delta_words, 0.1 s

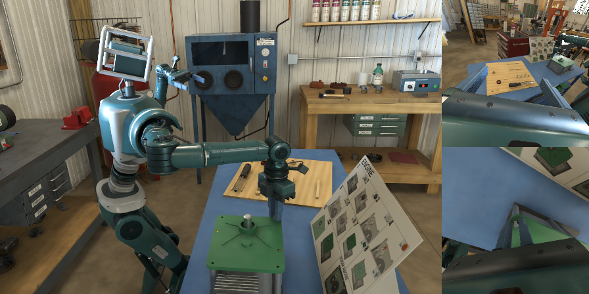R 140 545 822, 1 100 0, 51 0 -86, 16. L -137 291 1554, 78 24 -58, -61 12 -78, 110. Base. Camera 682, -1 37 93, 100 4 0

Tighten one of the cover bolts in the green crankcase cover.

R ccw 27 L right 0 B500500500
